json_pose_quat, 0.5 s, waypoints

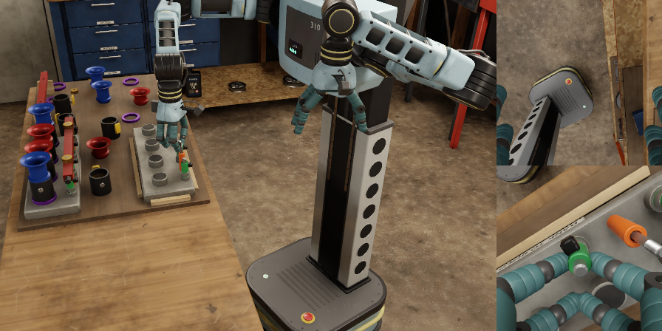R 485 -98 943, 4 3 -100, 77 64 5, 10, tips 19 -13 128, 19 13 129, -19 5 127, -19 -5 127. L 353 353 1171, 0 0 -100, 87 -50 0, 112, tips 19 66 131, 19 -66 131, -19 -66 131, -19 66 131. Base. Camera 1055 1071 1702, -48 -69 -54, -82 57 1
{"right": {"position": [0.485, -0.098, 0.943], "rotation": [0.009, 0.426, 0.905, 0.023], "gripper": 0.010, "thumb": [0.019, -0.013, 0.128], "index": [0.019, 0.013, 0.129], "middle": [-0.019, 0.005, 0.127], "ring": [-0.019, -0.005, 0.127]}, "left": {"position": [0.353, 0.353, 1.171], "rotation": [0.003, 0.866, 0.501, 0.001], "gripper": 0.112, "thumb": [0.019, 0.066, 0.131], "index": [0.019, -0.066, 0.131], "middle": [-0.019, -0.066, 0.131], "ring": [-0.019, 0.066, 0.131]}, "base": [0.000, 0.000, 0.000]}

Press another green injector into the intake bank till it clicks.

{"right": {"position": [0.487, -0.099, 0.943], "rotation": [0.009, 0.425, 0.905, 0.017], "gripper": 0.000, "thumb": [0.019, 0.018, 0.108], "index": [0.019, -0.032, 0.091], "middle": [-0.019, -0.032, 0.093], "ring": [-0.019, 0.031, 0.093]}, "left": {"position": [0.356, 0.354, 1.171], "rotation": [-0.001, 0.868, 0.497, -0.001]}}
